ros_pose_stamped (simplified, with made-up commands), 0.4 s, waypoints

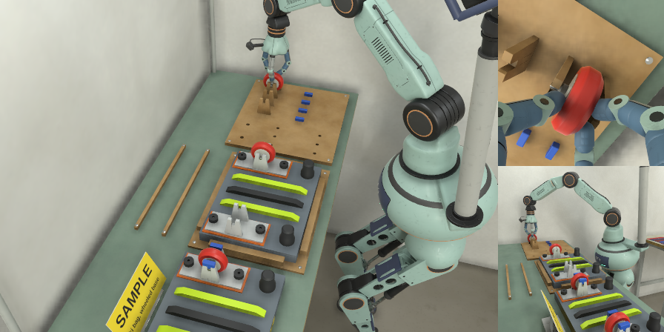R 397 -414 76, 1 6 -100, -21 -97 -6, 22, tips 0 -24 146, 12 11 144, -13 11 143. Base. Camera 384 1141 1074, 5 -73 -68, -100 -7 1
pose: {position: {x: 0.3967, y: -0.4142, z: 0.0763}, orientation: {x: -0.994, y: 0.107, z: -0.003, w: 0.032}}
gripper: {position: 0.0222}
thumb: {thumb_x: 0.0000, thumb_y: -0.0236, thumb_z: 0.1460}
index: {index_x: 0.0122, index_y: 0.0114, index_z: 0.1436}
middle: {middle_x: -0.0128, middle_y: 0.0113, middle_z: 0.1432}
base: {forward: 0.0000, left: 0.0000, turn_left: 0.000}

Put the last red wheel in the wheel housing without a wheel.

pose: {position: {x: 0.3967, y: -0.4133, z: 0.1227}, orientation: {x: -0.994, y: 0.108, z: -0.003, w: 0.032}}
gripper: {position: 0.0061}
thumb: {thumb_x: 0.0000, thumb_y: -0.0113, thumb_z: 0.1406}
index: {index_x: 0.0036, index_y: 0.0025, index_z: 0.1383}
middle: {middle_x: -0.0055, middle_y: 0.0037, middle_z: 0.1391}
base: {forward: 0.0000, left: 0.0001, turn_left: 0.000}
